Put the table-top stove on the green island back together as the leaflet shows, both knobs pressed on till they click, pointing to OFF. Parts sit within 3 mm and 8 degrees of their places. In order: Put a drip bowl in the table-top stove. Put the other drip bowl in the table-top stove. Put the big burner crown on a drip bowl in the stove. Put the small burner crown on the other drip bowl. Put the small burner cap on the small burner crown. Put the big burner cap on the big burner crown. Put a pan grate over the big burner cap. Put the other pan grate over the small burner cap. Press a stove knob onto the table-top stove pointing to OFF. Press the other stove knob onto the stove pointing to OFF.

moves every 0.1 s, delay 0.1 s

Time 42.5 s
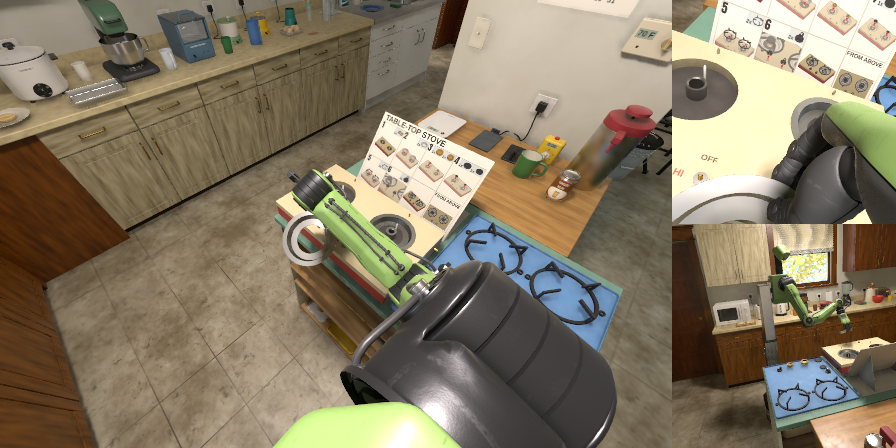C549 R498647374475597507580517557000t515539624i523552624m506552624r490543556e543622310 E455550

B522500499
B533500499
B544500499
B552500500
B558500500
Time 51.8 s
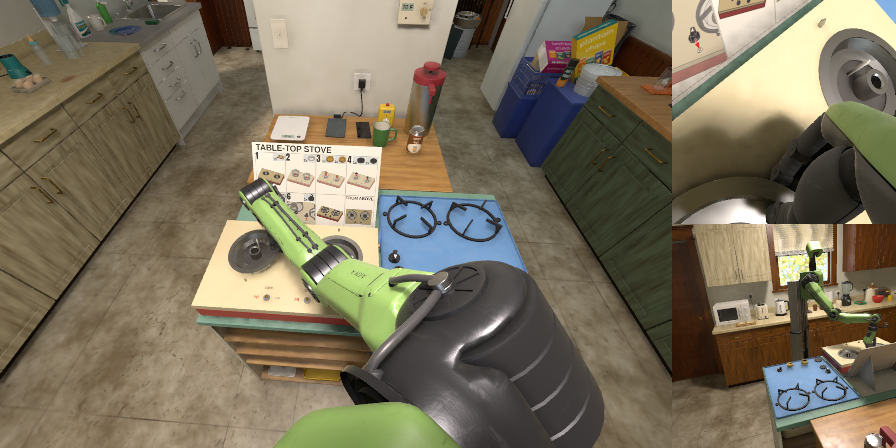C549 R458672371457590491590543509001t515535624i523551624m506552624r490543556e501614314 E455550

R500499500t500493500i501512501m500512501r500499502
R500499500t500484501i501523502m500518501r500498506
R500499500t500477501i501528501m500531500r500497507
Rt500474501i501542499m499538499r500498506
R502501500t500483500i499541497m499537498r500500504
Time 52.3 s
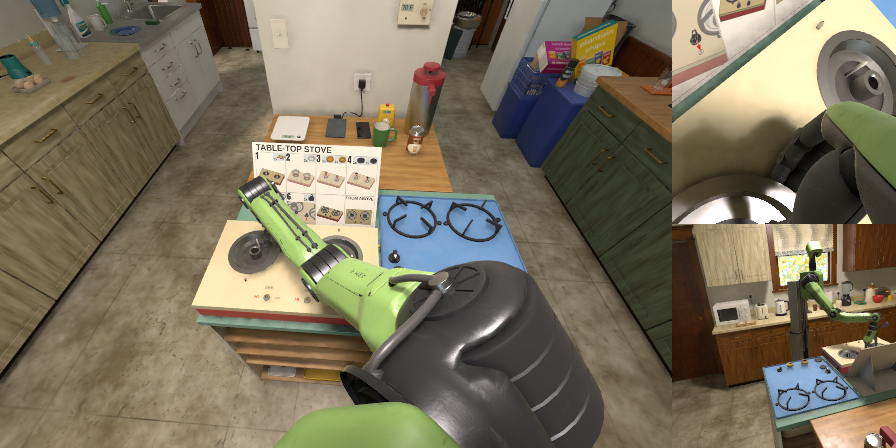C549 R458670371457590491590544509032t515520624i523566623m506568623r490541561e500613315 E455550

R504496501i498538496m500532498r500500503
R507491503500500499500i498530495m500522498
R518488512504501499500i500519496m501511499
R530486519507503498500i501498501m501493503
R541487519508503496500i502483505m501483504
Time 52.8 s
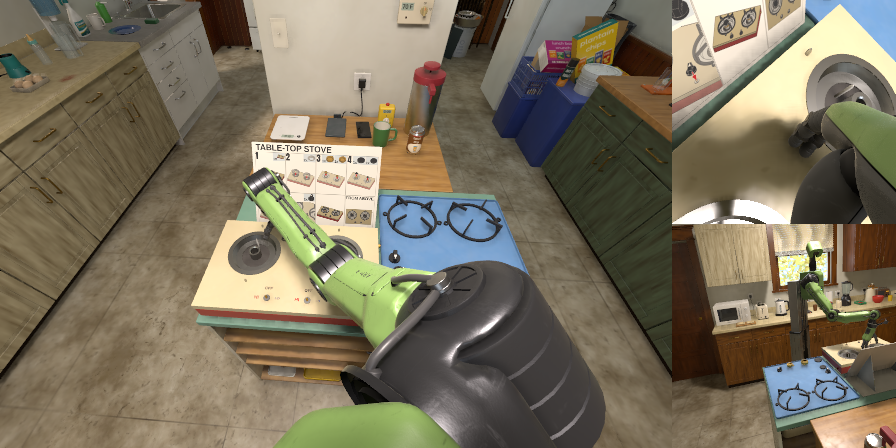C550 R465664375459591496591541510093t514503624i522612619m506610621r490540566e504614315 E455550

R545490517509503496500i502480505m500483503
R549494515510503495500i501486503
R551497512509502494500m500496501
R551499507508502493500i500498501
R552500502508501492500
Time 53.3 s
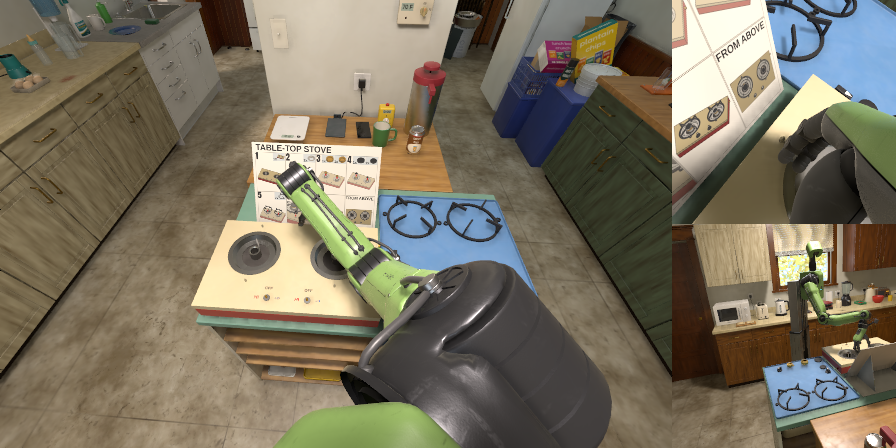C549 R490660384468594513595531511073t515503624i524591625m506591625r490540566e523618316 E455550

R553501498508500492500
R552502495508500491500
R551503492508500491500
R551504489507499491500
R550505484507497490500
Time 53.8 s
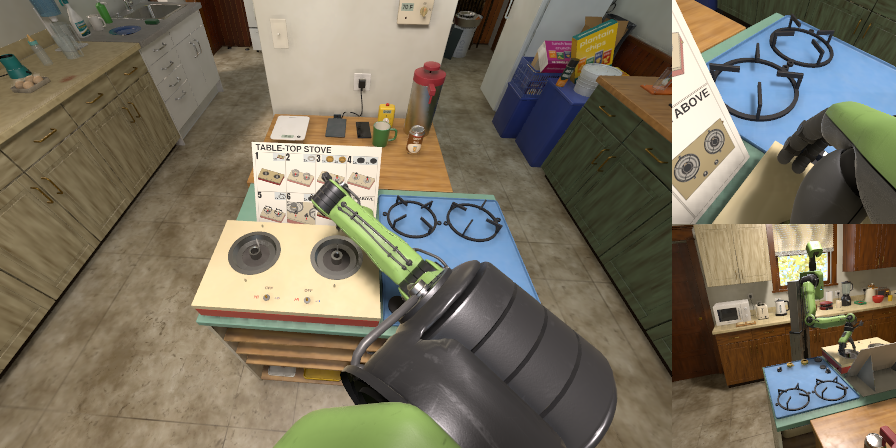C549 R519661383483595528598513514073t515503624i524591626m506591625r490540566e548621311 E455550

R548506480506496490500
R546507477505496491500
R545507475504495491500
R542508471503494492500
R540509468502494493500
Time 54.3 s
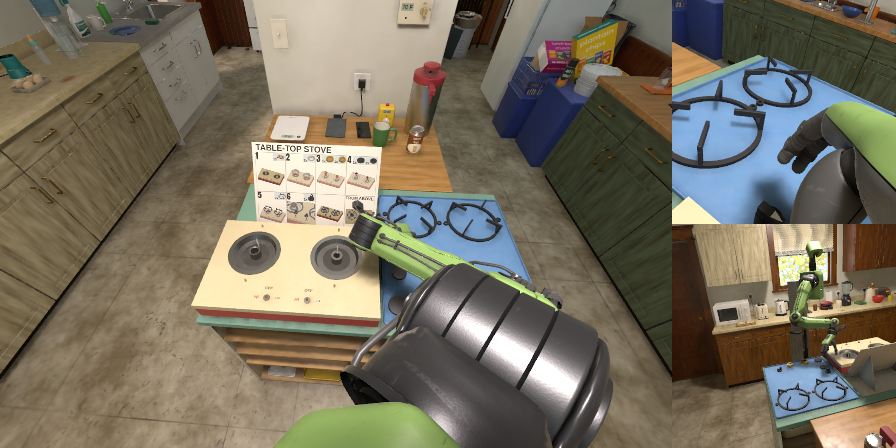C549 R545665372496593537597495524073t515503624i524591626m506591625r490540566e575614302 E455550

R538509466500494495500
R536509463499494496500
R533510461498494497500
R531509461496494499500
R527508462496496500500
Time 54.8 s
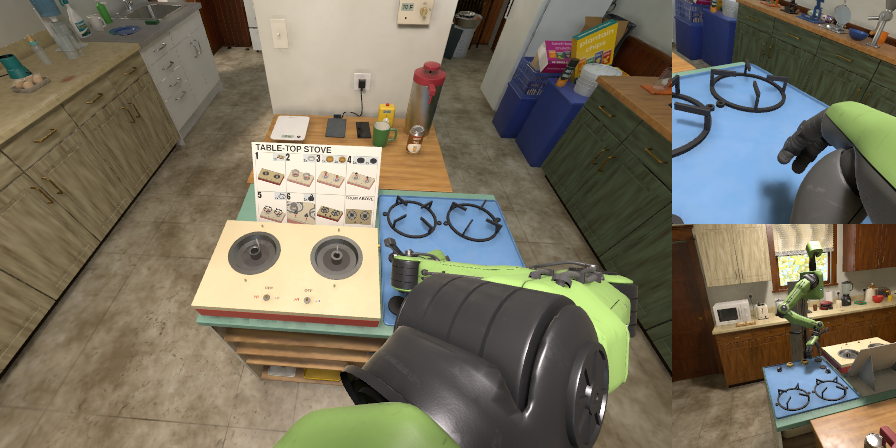C549 R565670352499593536593488535073t515503624i524591626m506591625r490540566e597596294 E455550

R524507464496497501500
R519507469496498503500
R514507474496499503500
R508509483497501503500
R503510492497501502500
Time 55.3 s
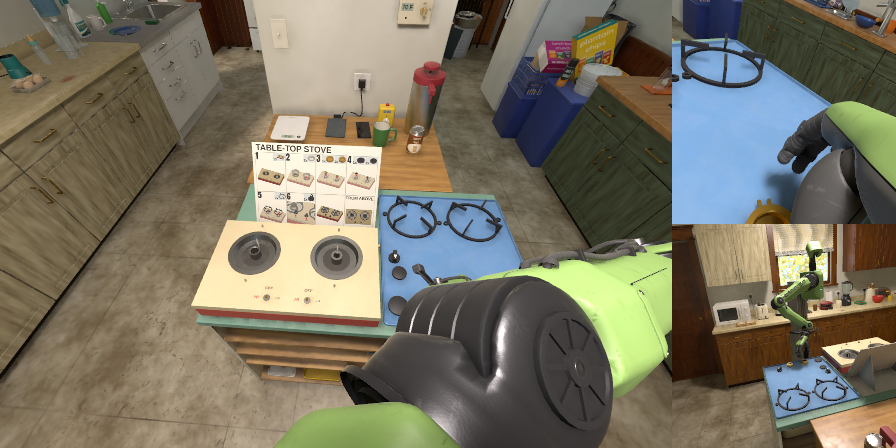C549 R576673336493595529592495540073t515503624i524591626m506591625r490540566e605580294 E455550

R501507497
R500503499
hold
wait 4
R501500500
hold
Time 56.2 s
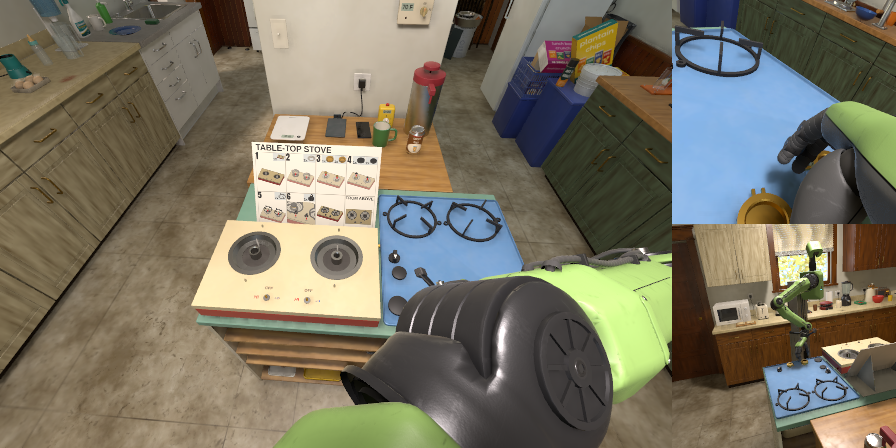C549 R577676335492596527592496539073t515503624i524591626m506591625r490540566e606581291 E455550

hold
hold
R500504500500502500500
R499510500500505500500
R499513500500508500500
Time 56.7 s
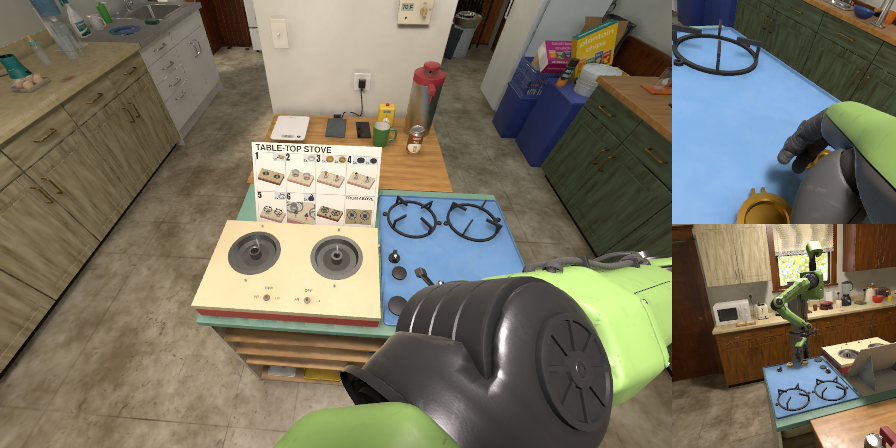C549 R577677334493596527593496537073t515503624i524591626m506591625r490540566e606582290 E455550

R499513500500508500500
R499514500500507500500
R499514501499505501500
R499513501
R500510500499501501500
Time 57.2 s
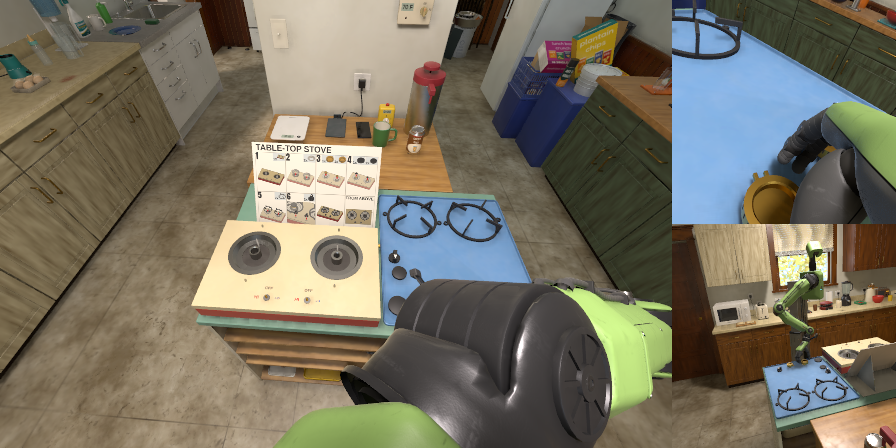C549 R577685335496596527597497526073t515503624i524591626m506591625r490540566e602595282 E455550

R500506499
hold
R500500500
hold
Rt500504500i500497500m500496500
Rt500505500i500496500m500495500
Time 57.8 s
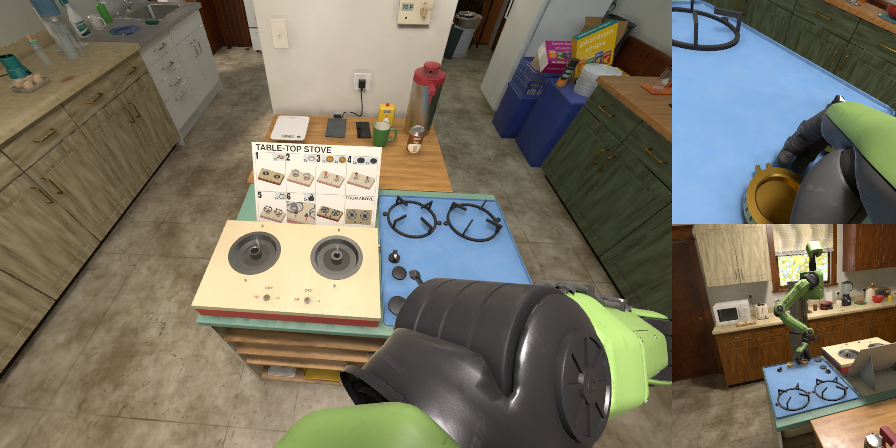C549 R577687335495596526597498525073t515503624i524590626m506591625r490540566e601597281 E455550

Rt500505500i500496500m500495500
Rt500505500i500496500m500495500
Rt500505500i500496500m500495500
Rt500504500i500496500m500495500
Rt500504500i500495500m500495500
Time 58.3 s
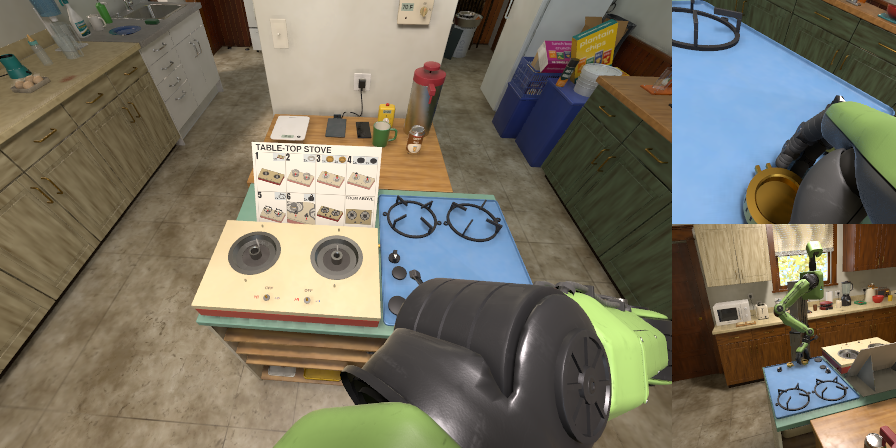C549 R577687335495596526597498525057t515511624i524584626m506582625r490540566e601597281 E455550

Rt500504500i500495500m500495500
Rt500499500i500495500m500495500
Ri500495500m500499500
Rt501507500i500497500m500497499
Rt502523497i499492499m500491498r500501498
Rt503536492i498486497m500485495r500500497
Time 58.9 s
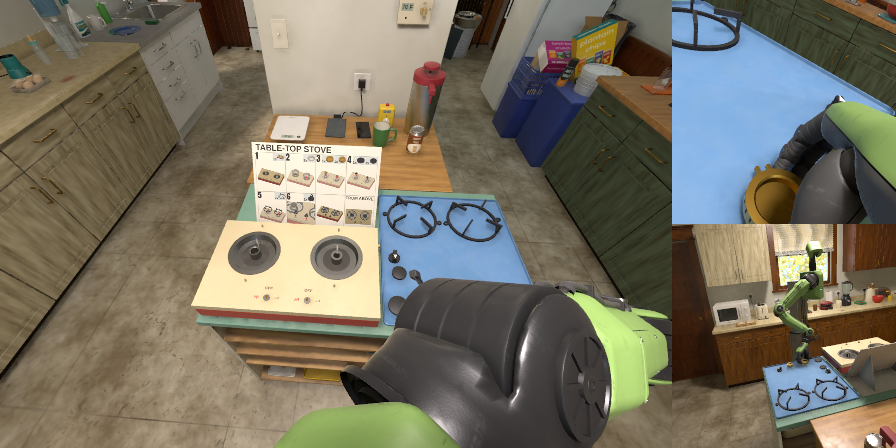C549 R577687335495596526597498525051t515512625i524577626m506577625r490540566e601597281 E455550

Rt503538489i498483496m499482494r500500497
Rt503538489i498480496m499480494r500500497
Rr500500497
Rr500500497
Rt502538489r500500497
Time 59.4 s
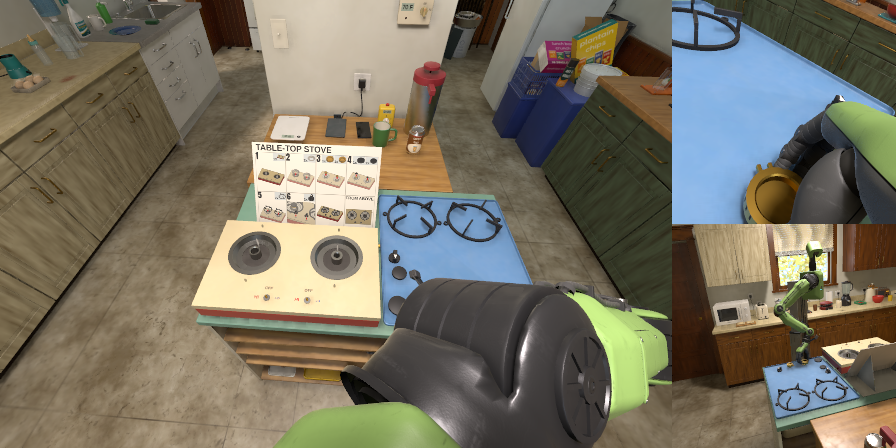C549 R577687335495596526597498525047t516515624i524577625m505577625r490540561e601597281 E455550

hold
Rr500501498
hold
hold
R500490500501499499500t501538489r500501499
R497480502503499498500
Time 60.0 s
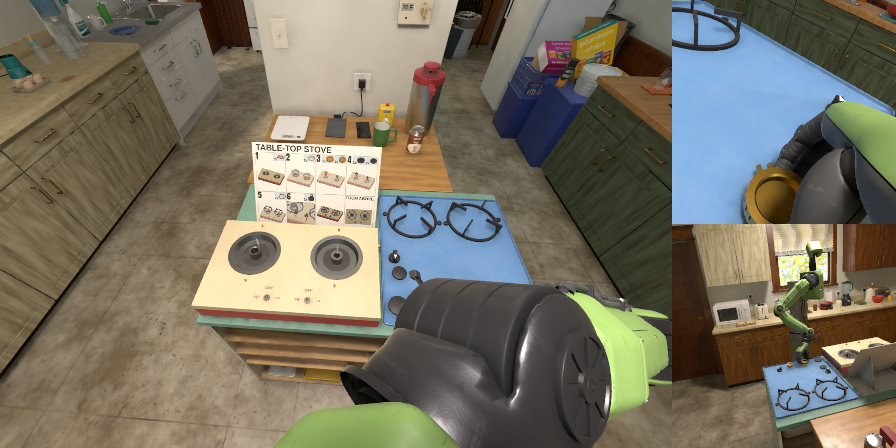C549 R577687335495596527597498525047t515515625i524577626m505577625r490541557e601597281 E455550

R487478513504499498500
R477481524504499498500r499501499
R471483532503499497500
R470483535502499497500
R470483535502500498500
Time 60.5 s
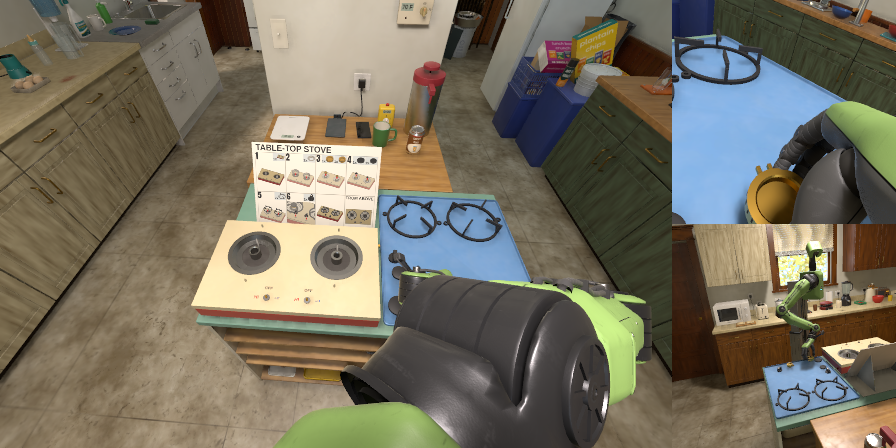C549 R567676346499595532596492527047t513515624i524577626m505577625r489543556e598598287 E455550

R470481534
R470478532501501499500
R472476531
R475477527500501499500t505538489m501480494
R478478523499501500500
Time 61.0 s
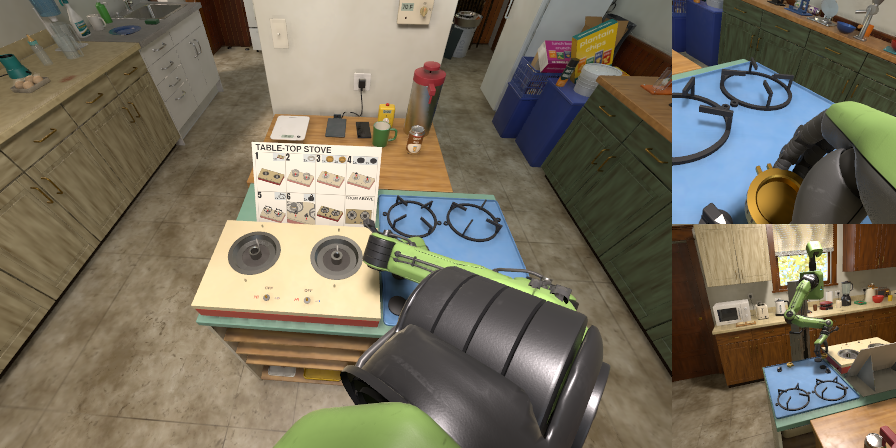C549 R551665364501594534596490526047t513515624i524576626m505577625r489543556e585609296 E455550

R482480518499501500500
R485482515
R489485511499500500500
R492489508
R496494504
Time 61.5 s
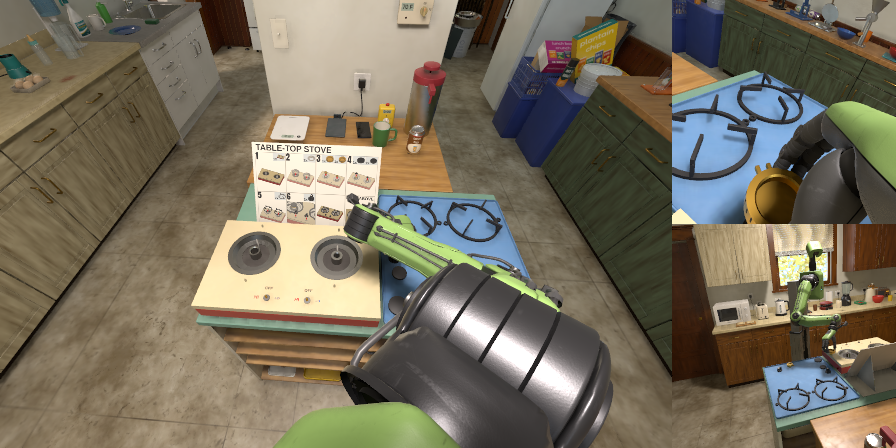C549 R542656372502595531596489524047t514515624i524576626m507577625r489543556e575612304 E455550

hold
hold
B500500503
B500500512
B500500526
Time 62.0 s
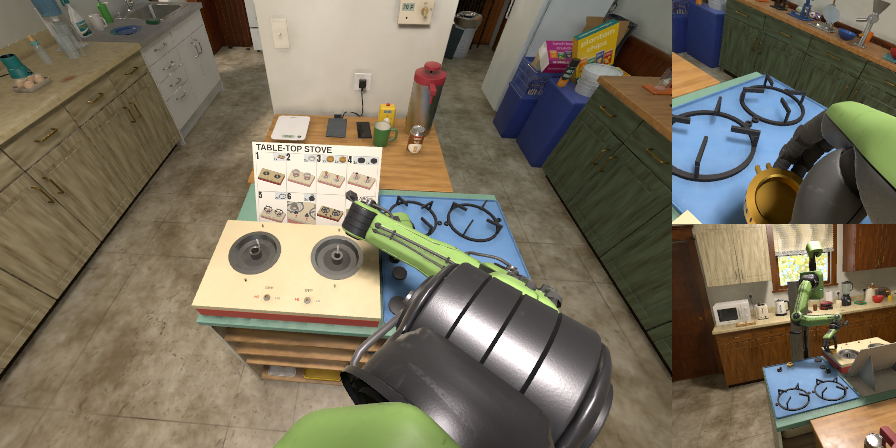C549 R542656373502595531596490525047t514515624i524577626m507577625r489543556e574612305 E455550

R498498500 B500500540
B500500551
B500500560
R498499499 B500500568
B500500573
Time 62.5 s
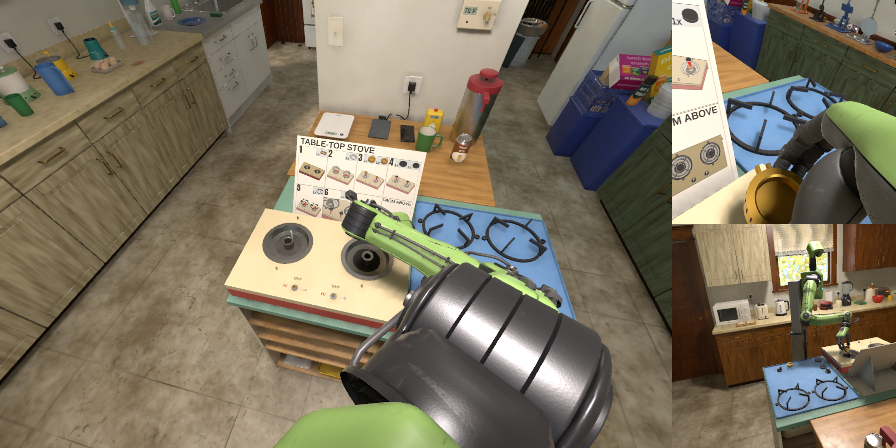C549 R541655373502595531596490525047t514515624i524577626m507577625r489543556e576612304 E455550

B500500575
Rt505538489 B500500575
B500500571
B500500566
B500500559
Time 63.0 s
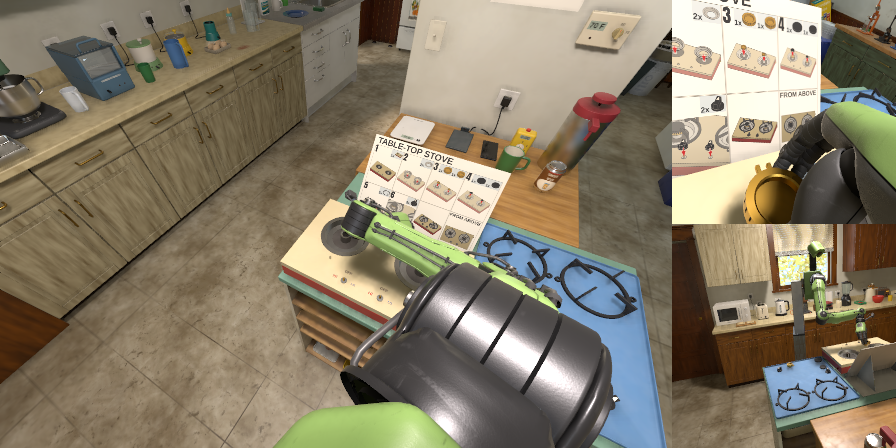C549 R541655373502595531596490525047t515515625i524577626m507577625r489543556e576613304 E455550

B500500550
B500500538
R501500499 B500500525
B500500511
hold
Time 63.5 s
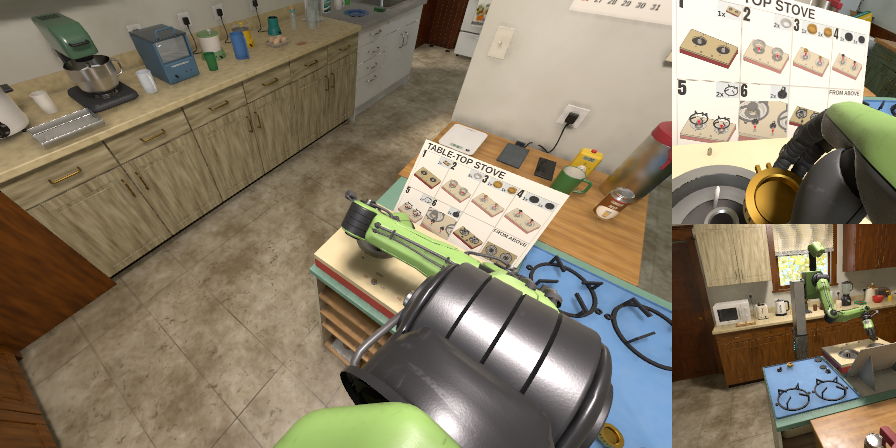C549 R542655373502595531596489524047t515514625i524577626m507577625r489543556e574612305 E455550

hold
hold
hold
R497504509499502501500
R495509518498503503500
